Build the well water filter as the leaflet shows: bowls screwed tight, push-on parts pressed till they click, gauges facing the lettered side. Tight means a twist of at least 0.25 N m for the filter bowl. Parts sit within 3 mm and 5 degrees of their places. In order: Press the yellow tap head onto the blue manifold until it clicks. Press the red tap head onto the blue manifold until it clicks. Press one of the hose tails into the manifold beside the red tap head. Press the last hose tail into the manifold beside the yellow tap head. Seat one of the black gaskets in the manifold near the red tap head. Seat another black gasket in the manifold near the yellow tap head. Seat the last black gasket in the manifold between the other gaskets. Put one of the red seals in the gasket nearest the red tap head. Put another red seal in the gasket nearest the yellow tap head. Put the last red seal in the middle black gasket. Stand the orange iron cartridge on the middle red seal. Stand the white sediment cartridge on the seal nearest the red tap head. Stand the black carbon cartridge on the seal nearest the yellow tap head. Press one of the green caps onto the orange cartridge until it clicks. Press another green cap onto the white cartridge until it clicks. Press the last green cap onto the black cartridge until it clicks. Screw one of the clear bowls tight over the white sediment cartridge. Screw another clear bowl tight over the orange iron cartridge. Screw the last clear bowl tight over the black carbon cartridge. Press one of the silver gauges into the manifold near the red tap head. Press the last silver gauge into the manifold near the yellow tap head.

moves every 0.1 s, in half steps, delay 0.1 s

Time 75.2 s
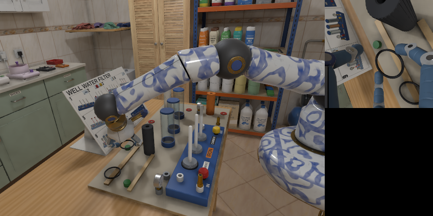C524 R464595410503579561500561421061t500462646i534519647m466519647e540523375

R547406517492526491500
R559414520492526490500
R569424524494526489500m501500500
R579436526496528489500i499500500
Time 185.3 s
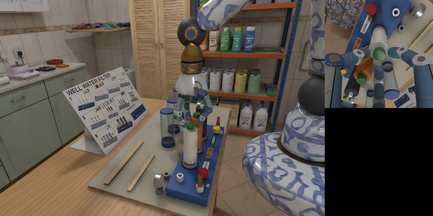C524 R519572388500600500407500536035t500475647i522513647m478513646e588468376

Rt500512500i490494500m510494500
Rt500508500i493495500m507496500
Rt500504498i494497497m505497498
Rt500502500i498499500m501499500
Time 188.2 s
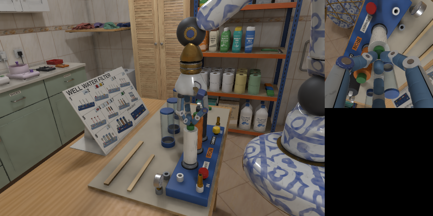C524 R519571388500600500407500536010t500487647i511507646m489506646e588468377

R516474546500498500500t500489500
R524484575
R531494598500496500500
R536502609500494500500
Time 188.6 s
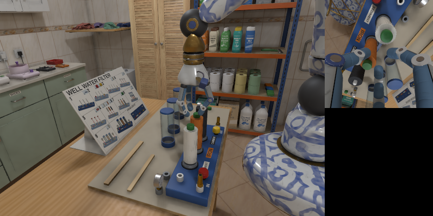C524 R523567401500600500406500535034t500475647i522513646m479512646e592467379

R536508613500494500500
R537512615502492500500
R539516614502492500500
R538518612502494500500
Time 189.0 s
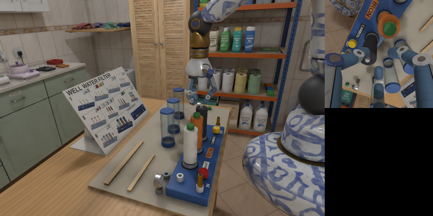C524 R532569429499600499404500529035t500474647i522513646m478512646e587468383

R538520612502494500500e451516529
R536522613502494500500e446520536
R534522611502494500500
R536524613502494500500
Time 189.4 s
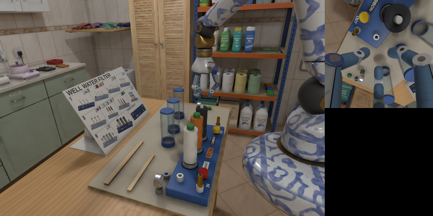C524 R539573450500600499403500525035t500474647i522513646m478512646e577473392

R538528612502492500500
R536530611502492500500
R536534609502494500500
R536538609502494502500
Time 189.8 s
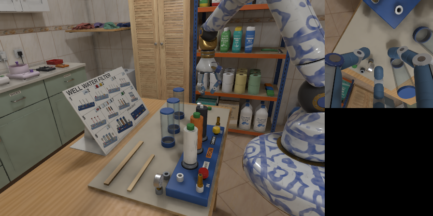C524 R547579474500600499402500520035t500474647i522513646m478512646e569481408

R536544609502492502500
R535550605502494500500
R531560598502494502500
R528568592502494502500
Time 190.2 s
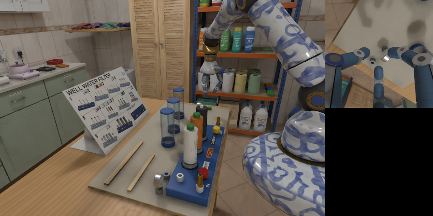C524 R555589498501600499401501515035t500474647i522513646m478512646e568495428

R525578577502494502500e500576569
R519586559502494502500
R509578535
R503562516
